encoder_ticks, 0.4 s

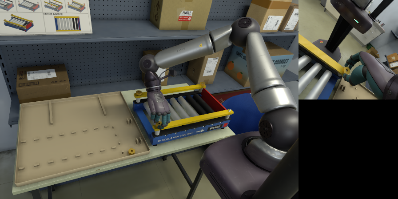R joints 14 65 60 93 150 -83 51, 381 185 131, -1 0 -100, -100 -7 1, 20, tips 14 29 124, 24 64 125, 6 64 125, -10 43 56, -22 42 51. Torso joints 669. Base. Camera -156 539 710, 71 -38 -59, -39 -91 13
2204,2787,2735,3110,3750,1103,2634,20,14,29,124,24,64,125,6,64,125,-10,43,56,-22,42,51,669,0,0,2048

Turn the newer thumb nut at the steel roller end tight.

2106,2792,2747,3116,3582,974,2374,31,14,23,124,24,71,125,6,71,126,-10,43,57,-22,41,53,669,0,0,2048
